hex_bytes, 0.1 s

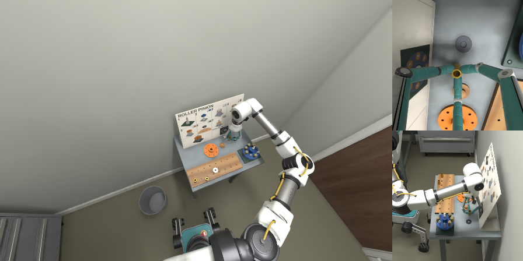R 225 885 471, 0 100 0, 0 0 -100, 11, tips 0 -13 199, 9 6 199, -10 6 199. Base. Camera 1724, 0 86 52, 100 0 0

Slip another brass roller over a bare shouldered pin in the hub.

87E8A8740800800800FFF800800800800800800800800800800800800
